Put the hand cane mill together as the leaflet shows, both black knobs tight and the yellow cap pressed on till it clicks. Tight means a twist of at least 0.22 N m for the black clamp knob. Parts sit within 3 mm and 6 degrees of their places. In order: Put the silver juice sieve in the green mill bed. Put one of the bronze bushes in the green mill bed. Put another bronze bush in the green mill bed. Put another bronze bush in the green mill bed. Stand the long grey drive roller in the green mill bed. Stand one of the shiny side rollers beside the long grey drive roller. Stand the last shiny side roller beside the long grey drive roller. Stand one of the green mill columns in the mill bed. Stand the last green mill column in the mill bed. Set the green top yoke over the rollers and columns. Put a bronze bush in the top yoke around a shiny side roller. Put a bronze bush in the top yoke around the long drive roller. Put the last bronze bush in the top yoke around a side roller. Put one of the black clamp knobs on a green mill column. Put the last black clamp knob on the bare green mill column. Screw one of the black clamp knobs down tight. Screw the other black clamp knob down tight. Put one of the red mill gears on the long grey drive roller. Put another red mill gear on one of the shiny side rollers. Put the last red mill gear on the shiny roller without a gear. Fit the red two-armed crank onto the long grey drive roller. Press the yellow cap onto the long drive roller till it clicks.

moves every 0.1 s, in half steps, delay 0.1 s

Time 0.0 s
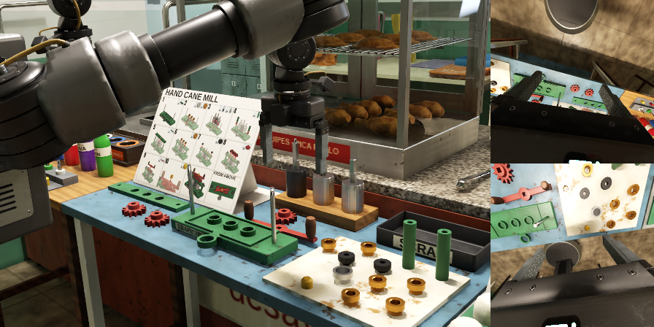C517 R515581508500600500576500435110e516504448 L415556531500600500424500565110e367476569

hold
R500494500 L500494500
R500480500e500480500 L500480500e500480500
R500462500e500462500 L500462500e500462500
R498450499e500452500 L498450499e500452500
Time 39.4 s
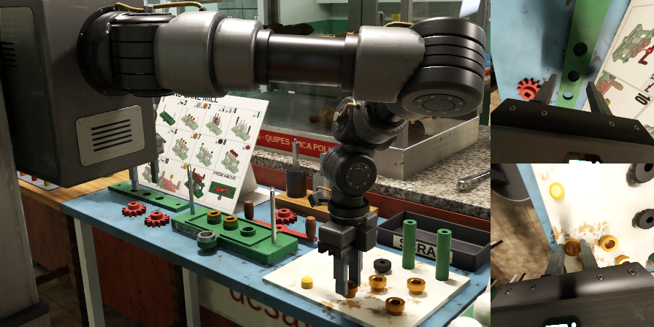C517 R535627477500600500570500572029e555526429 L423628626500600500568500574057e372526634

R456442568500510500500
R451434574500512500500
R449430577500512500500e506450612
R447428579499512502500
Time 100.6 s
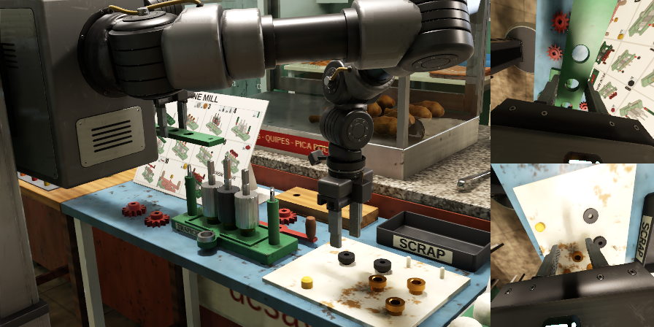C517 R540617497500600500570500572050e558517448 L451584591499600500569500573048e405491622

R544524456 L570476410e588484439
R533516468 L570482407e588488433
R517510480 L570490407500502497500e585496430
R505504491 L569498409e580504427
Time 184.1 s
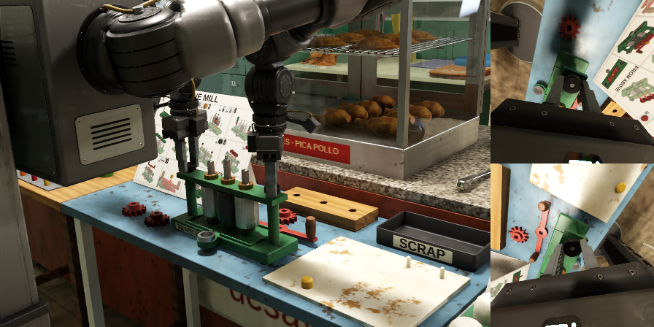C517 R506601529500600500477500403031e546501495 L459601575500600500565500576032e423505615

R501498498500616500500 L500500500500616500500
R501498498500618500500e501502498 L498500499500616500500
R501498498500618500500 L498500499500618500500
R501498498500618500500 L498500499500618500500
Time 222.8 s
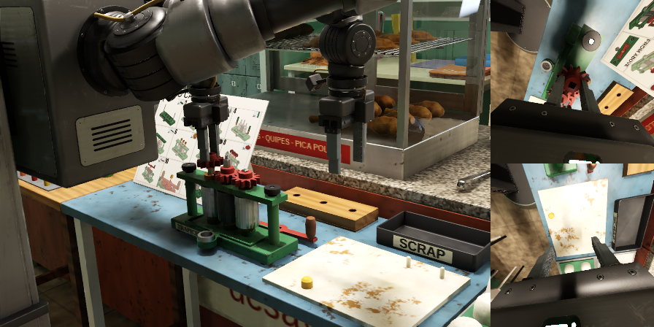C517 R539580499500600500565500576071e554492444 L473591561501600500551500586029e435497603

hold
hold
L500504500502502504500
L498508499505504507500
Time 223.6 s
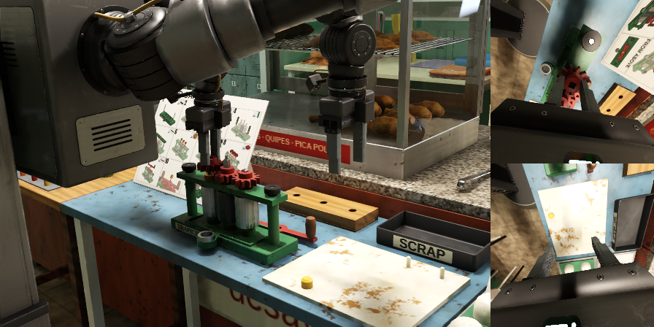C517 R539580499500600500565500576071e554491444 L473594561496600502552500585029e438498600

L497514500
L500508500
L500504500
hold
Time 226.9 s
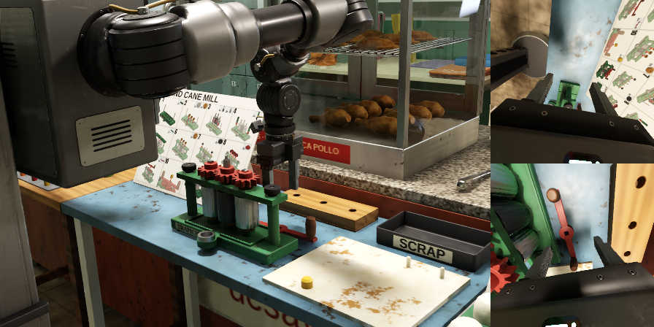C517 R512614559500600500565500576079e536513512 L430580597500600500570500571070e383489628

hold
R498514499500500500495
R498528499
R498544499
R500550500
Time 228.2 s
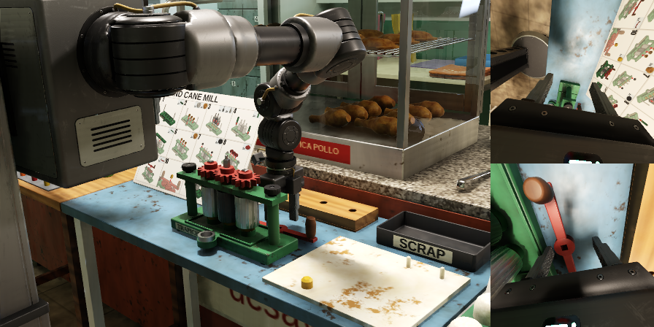C517 R512633558500600500565500576074e534527515 L430580596500600500570500571070e383489628

R506506505
R505508504
R503510503
R502510501
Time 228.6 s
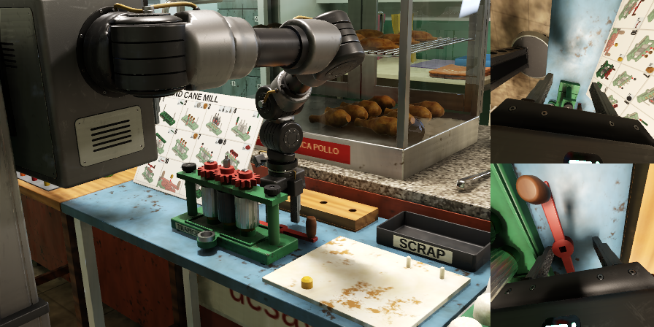C517 R513634559500600500565500576075e534528515 L430579596500600500570500571070e383489628

hold
hold
R500500503
R500500503502500501460
R499500502500500500460
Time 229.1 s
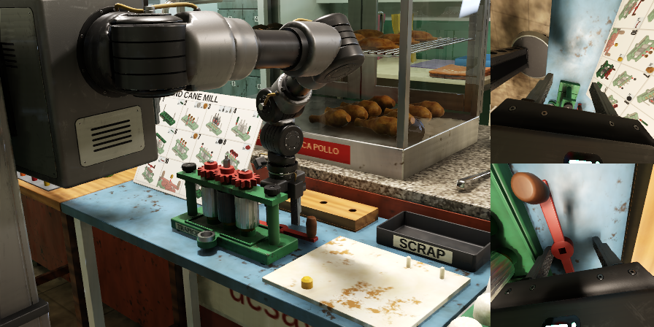C517 R513636559500600500565500576075e534529515 L430580596500600500570500571070e383489628

R500500500500500500460
R500500500500500500460
R502500501500500500460
R500500500500500500460
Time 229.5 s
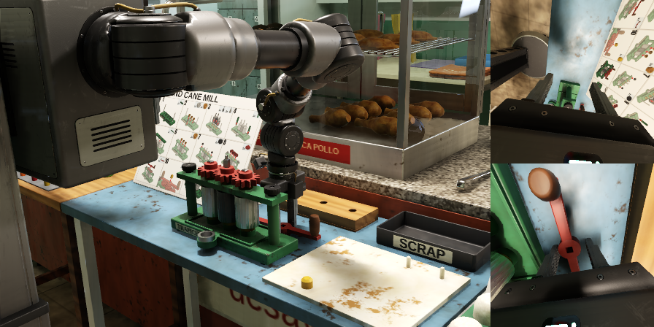C517 R513636559500600500565500576042e534529515 L430580596500600500570500571070e383489628

R500500500500500500490
R500500500500500500490
R500500500500500500490
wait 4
R500484500
R500464500
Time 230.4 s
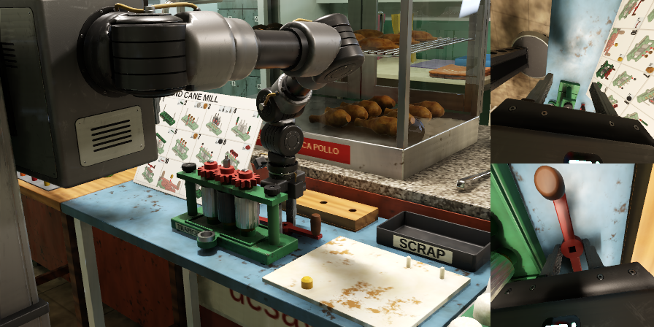C517 R513636559500600500565500576040e534529515 L430580596500600500570500571070e383489628

R500436500
R500414497
R500396500e512422486
R497388500e505414488
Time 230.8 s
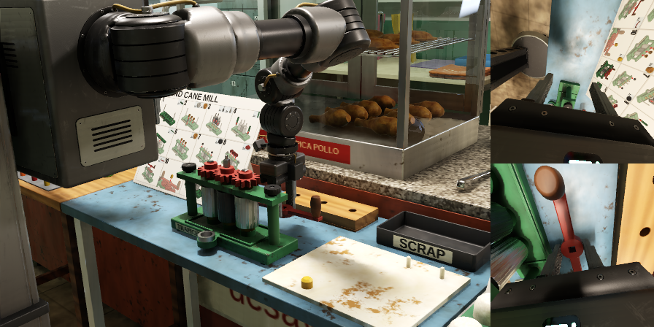C517 R513622559500600500565500576040e536521514 L431580597500600500570500571070e383489628

R486386498500494500500e499412489
R471390493500490500500
R457394486500486500500
R445396484500484500500
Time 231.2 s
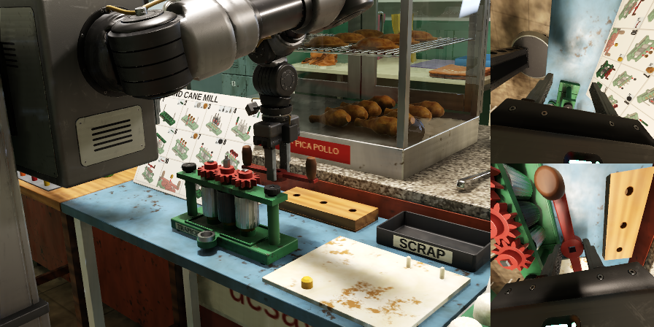C517 R509601559500600500562500579040e536505511 L431580597500600500570500571070e383489628

R429402481499482502500
R418416479497482500500
R413444477497484500500e466454518
R415470479500486500500e465472525
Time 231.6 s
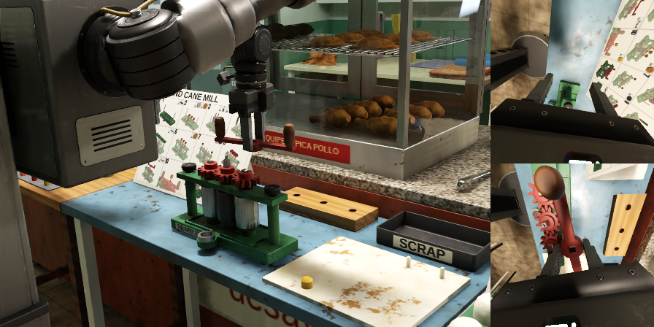C517 R495583555500600500552500585040e532491511 L431580596500600500570500571070e383489628

R432494483500490500500e473490524
R455506487e480500520
R477506493e491504511
Re497502503
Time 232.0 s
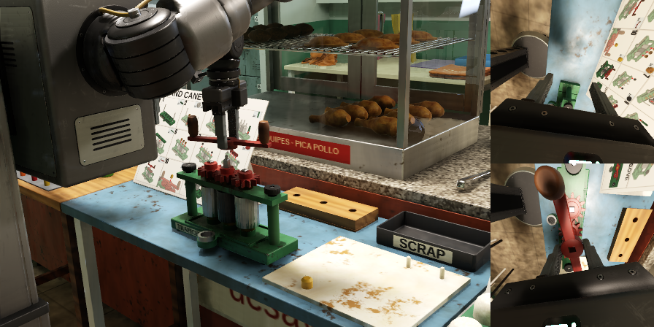C517 R483582552501600500547500588040e526488515 L430580597500600500570500571070e383489628

R498498499
hold
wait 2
R499508502
R499520502
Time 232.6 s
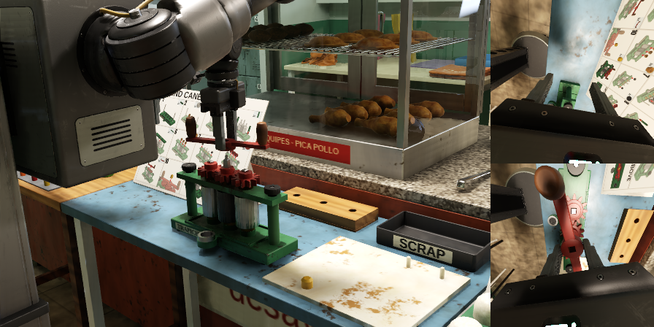C517 R483582552500600500547500588040e526489516 L430580597500600500570500571070e383489628

R497526500
R497524500
R498520499
R500516500
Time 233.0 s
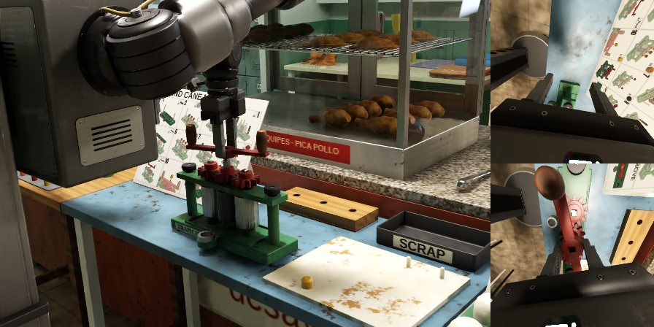C517 R482587552500600500547500588040e526492518 L431580597500600500570500571070e383489628

R500518500
R500518500
R500516497
R500510497
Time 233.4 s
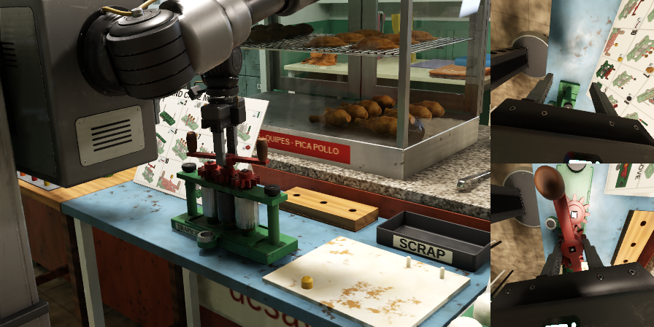C517 R483591552500600500547500588040e526496519 L430580596500600500570500571070e383489628

R498504499
hold
hold
hold
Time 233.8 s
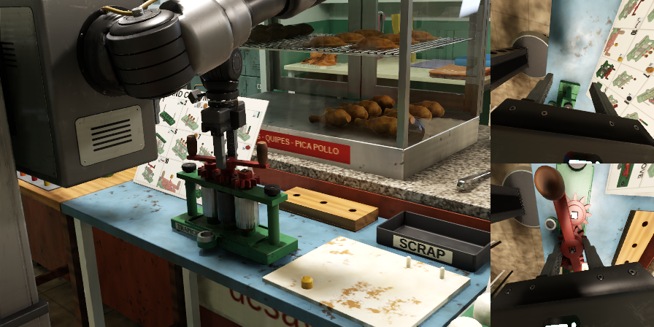C517 R482592552500600500547500588040e526497519 L430580596500600500570500571070e383489628

R500498500
hold
hold
hold
R500500500500500500515
R500500500500500500510
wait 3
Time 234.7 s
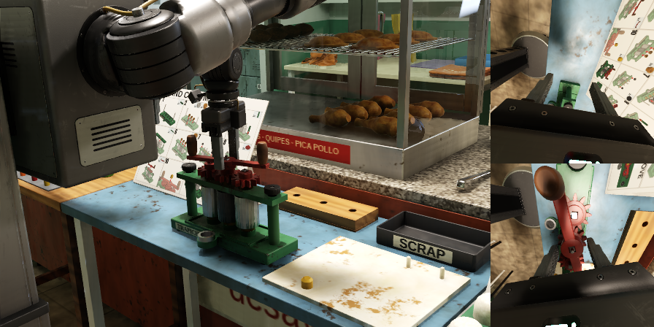C517 R482592552500600500547500588050e526497519 L430580596500600500570500571070e383489628

hold
R500490500
R500468500
R505444494500500500490
R516428479500502500500
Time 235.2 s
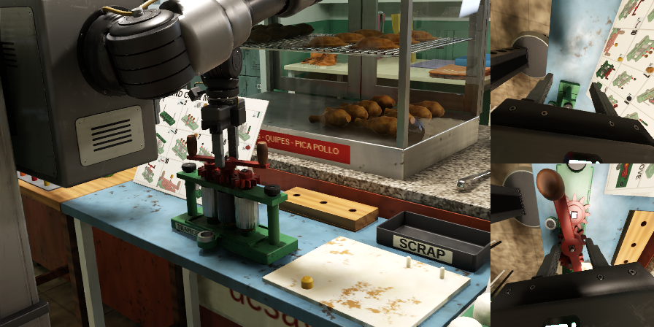C517 R483590552500600500547500588050e526495518 L430580597500600500570500571070e383489628

R530422463500504500500
R547426446500508500500
R561444434499510502500e548456412
R567472423499510502500
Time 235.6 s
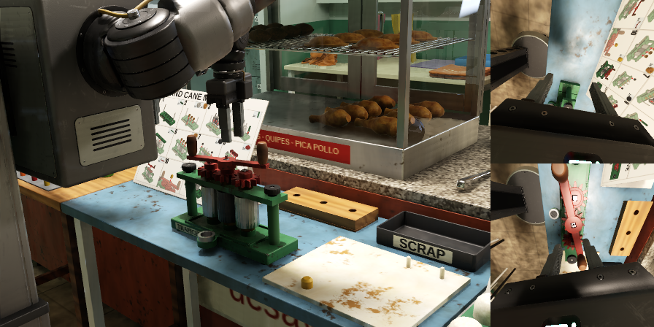C517 R488575545501600500550500587040e531485508 L430580597500600500570500571070e383489628

R568504419500510500500
R562534416500510500500
R557552417498510499500
R547564422497508500500
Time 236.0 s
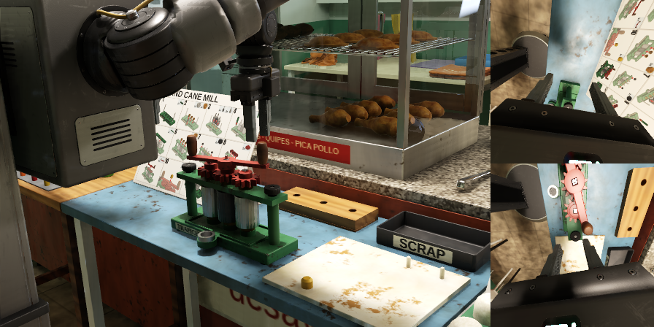C517 R501574529500600501556499583040e543484490 L430580596500600500570500571070e383489628

R540572426500510500500e541556441
R533578428500510500500e536558444
R531582428500510500500
R528586431500510500500
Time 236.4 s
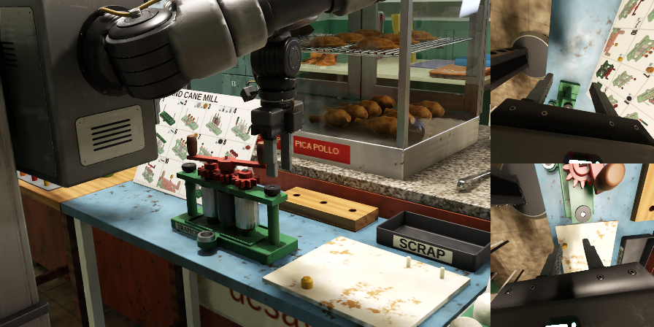C517 R510588514500600500561500579040e552495477 L430580596500600500570500571070e383489628

R525588435500510500500
R523592438498510499500
R522590445498510499500
R519584451500508500500
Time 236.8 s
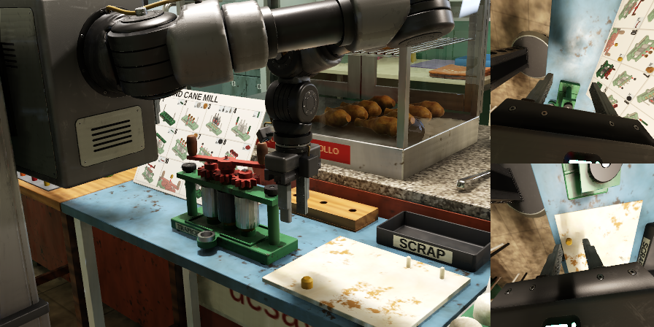C517 R515606501500600500567500575040e557512466 L431579596500600500570500571070e383489628

R517572459501506498500
R512556468e502542464
R509538481e501524477
R504518493500500500500e502508489
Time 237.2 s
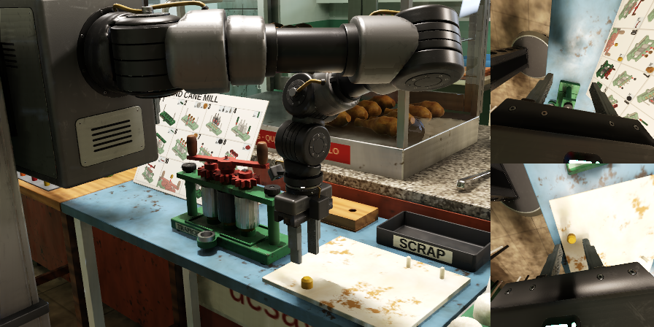C517 R519621492500600500570500572040e558524456 L431580596500600500570500571070e383489628

hold
hold
R498500499
hold
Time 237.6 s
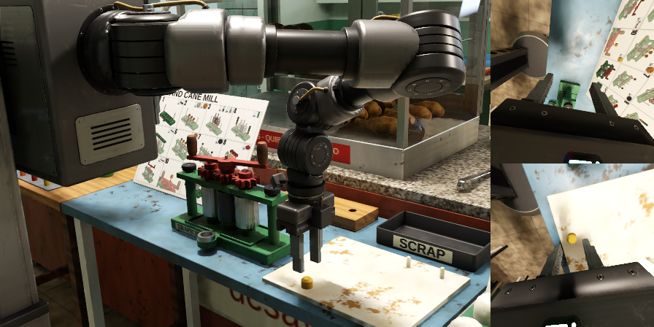C517 R519624491500600500570500572040e558525455 L430580596500600500570500571070e383488628

R498510499
R499520502
R499530502
R499534502
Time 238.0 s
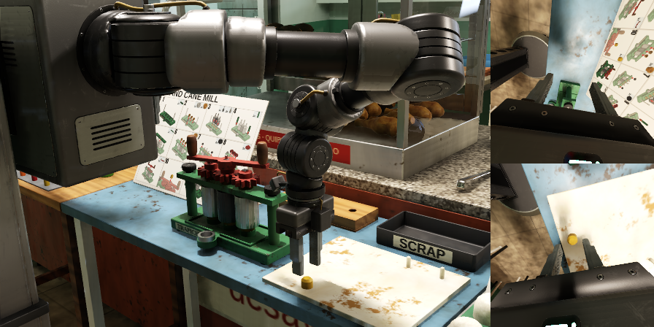C517 R519626491500600500570500572040e558527455 L430580596500600500570500571070e383488628

R498532499
R500526500500500500491
R500518500
R500512500
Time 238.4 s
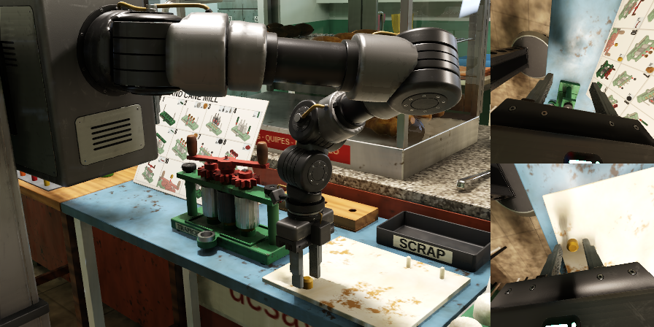C517 R519632491500600500570500572036e558532456 L431580596500600500570500571070e383488628

R500506500
hold
hold
R500500500500500500469
hold
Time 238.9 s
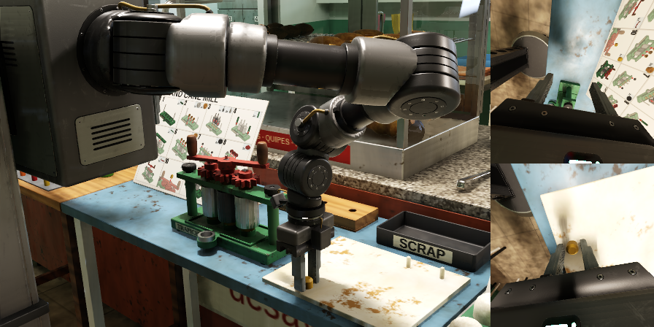C517 R519634491500600500570500572031e557533456 L430580596500600500570500571070e383488628

hold
hold
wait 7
R497498500
hold
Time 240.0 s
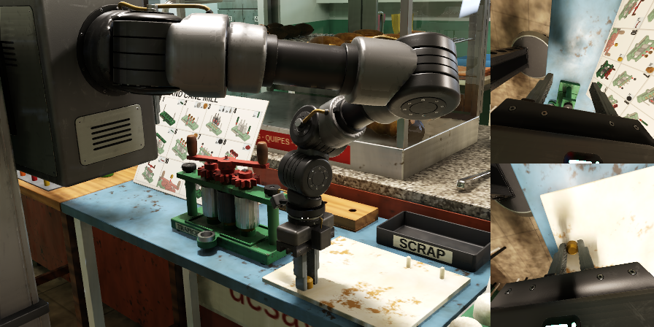C517 R519634491500600500570500572021e557533456 L430580596500600500570500571070e383488628

R499500502
hold
R500500500
R500496500
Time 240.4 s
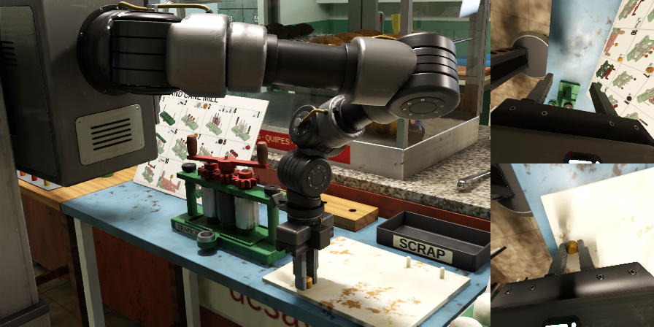C517 R519634492500600500570500572021e557533456 L430580596500600500570500571070e383488628

R500486500
R497474503
R494460510
R486444522
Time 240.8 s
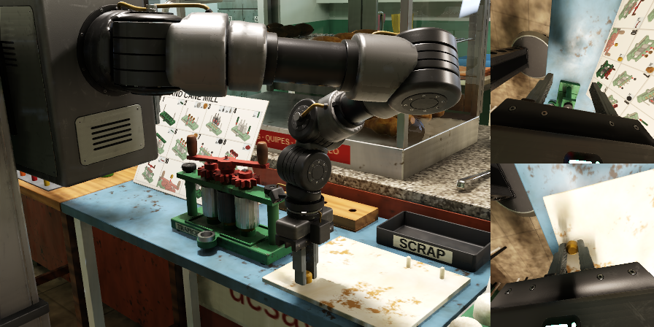C517 R518630492500600500570500572021e558531456 L431580596500600500570500571070e383488628

R478424534500500500500e502442549
R473412543e496428565
R469404550e490418569
R467400556e482412572
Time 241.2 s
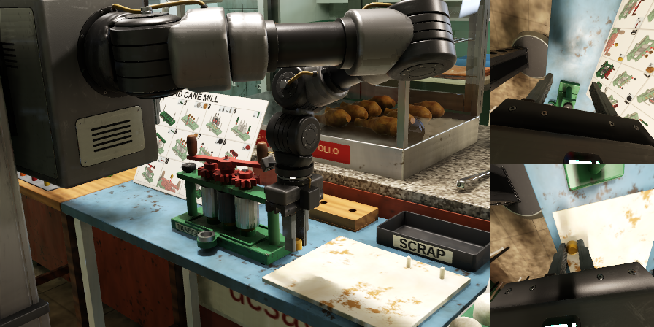C517 R514615499500600500570500572021e558521464 L431580596500600500570500571070e383489628

R466404558e478412568
R463408561e469414566
R459410565
R456412568
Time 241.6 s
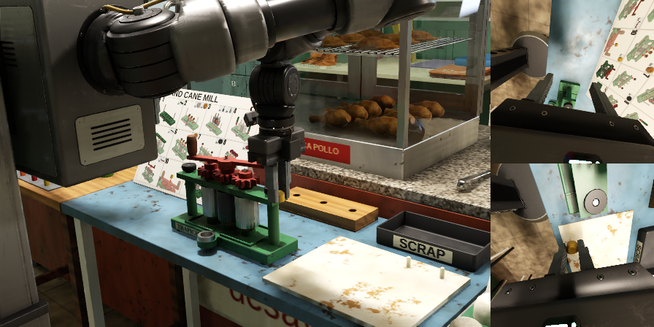C517 R507595511500600500570500572021e553503479 L430580596500600500570500571070e383488628

R455418572
R453426578
R448436584
R445452590e440458572
